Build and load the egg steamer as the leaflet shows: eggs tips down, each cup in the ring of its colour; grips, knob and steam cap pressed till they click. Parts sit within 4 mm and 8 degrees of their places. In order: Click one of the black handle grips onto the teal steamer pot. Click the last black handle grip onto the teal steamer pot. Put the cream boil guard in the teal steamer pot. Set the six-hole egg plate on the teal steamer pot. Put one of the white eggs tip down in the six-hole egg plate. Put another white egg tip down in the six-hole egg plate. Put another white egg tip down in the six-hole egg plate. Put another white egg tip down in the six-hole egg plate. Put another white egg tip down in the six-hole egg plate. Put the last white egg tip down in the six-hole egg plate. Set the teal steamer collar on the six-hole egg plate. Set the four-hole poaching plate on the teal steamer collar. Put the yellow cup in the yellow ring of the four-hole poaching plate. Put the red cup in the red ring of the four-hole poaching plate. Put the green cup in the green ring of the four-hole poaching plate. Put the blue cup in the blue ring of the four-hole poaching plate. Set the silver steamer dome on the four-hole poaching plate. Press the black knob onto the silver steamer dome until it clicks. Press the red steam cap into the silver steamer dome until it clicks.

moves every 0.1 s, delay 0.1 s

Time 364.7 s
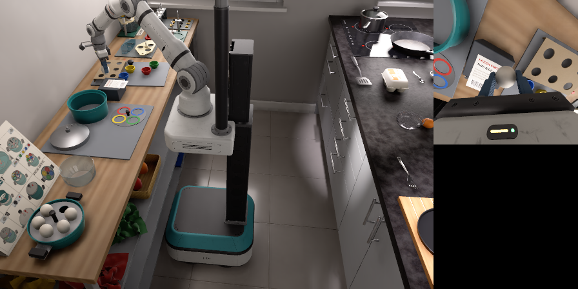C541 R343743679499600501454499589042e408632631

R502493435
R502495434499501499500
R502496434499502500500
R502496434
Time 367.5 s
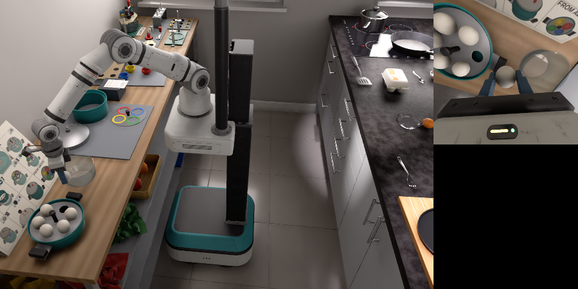C541 R350746477499600499466500594042e410644532

R500510464499501501500
R500510478
R500505490
hold
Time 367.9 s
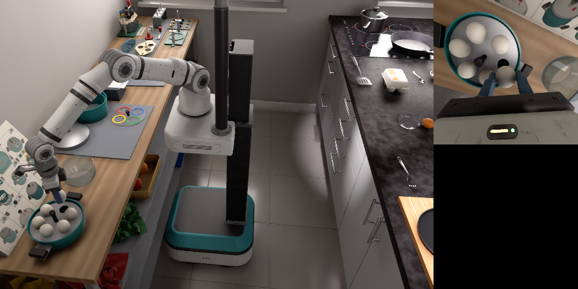C541 R350750464498600499467500594042e409651526

hold
hold
R500500500
hold
R500500500
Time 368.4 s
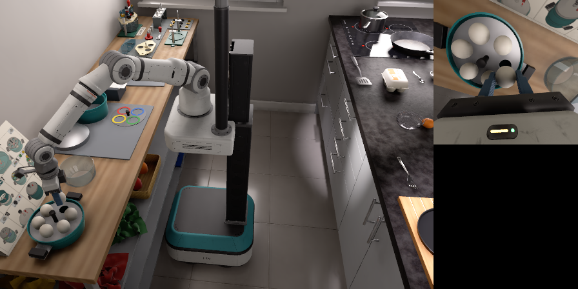C541 R350750463498600499467501594042e409652525

R499500500
hold
hold
hold
R501507500
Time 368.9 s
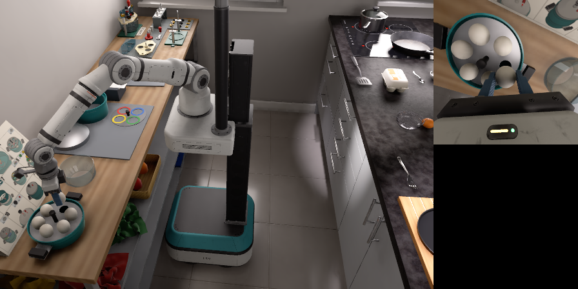C541 R350750463498600499467501594042e409652525

R501514499499500500500
R501520499
R500520500
R500516500
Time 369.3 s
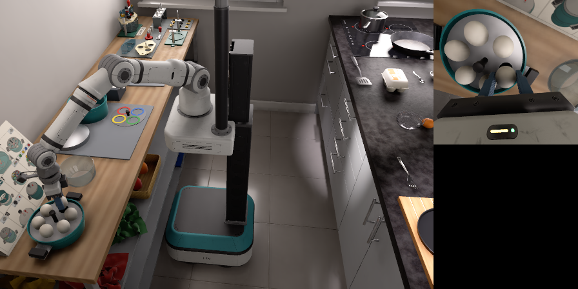C541 R350757463498600498467501594042e408655524

R500511500
R500506500
hold
hold
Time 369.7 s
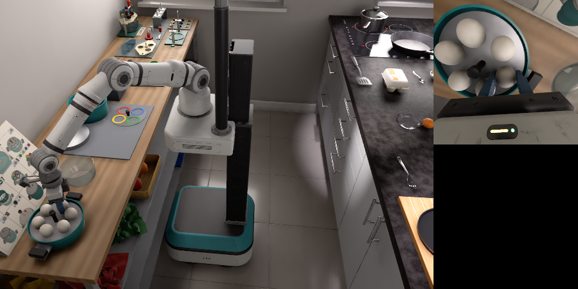C541 R350761462498600498467502594042e407658523

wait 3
R501499501
hold
hold
R500499500
hold
R500499500500500500510
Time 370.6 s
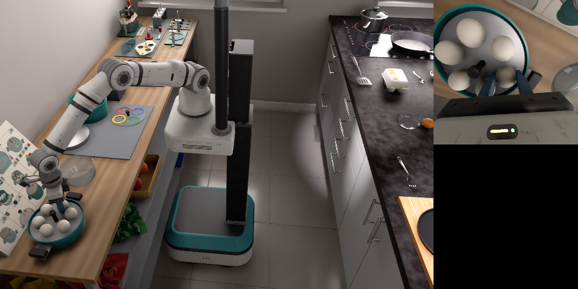C541 R350761463498600498467502594042e407657523

hold
hold
R500500500
R500499500
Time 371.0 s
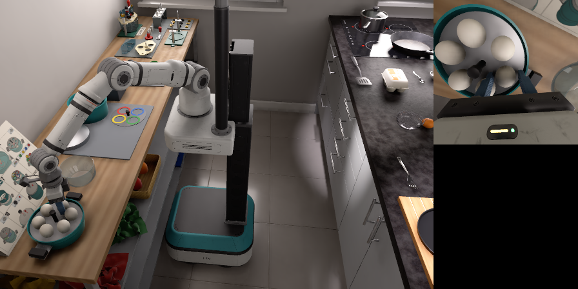C541 R350761463498600498467502594052e407657523

R500491500
R501482500
R501477501
R500479501
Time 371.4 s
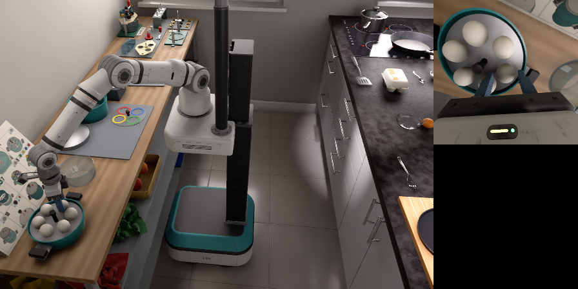C541 R351756463498600498467502594052e408655524

R500487500
hold
hold
hold
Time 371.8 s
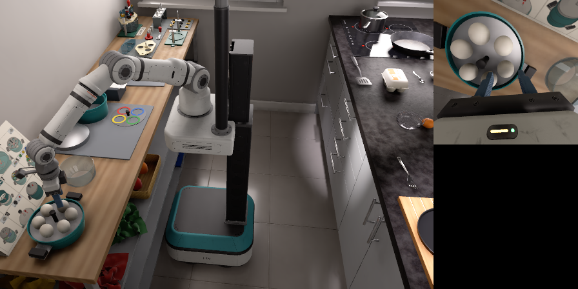C541 R351752463498600498467502594052e409652525

R499494509500500500471
R497489521
R494487538499500499500
R492489553
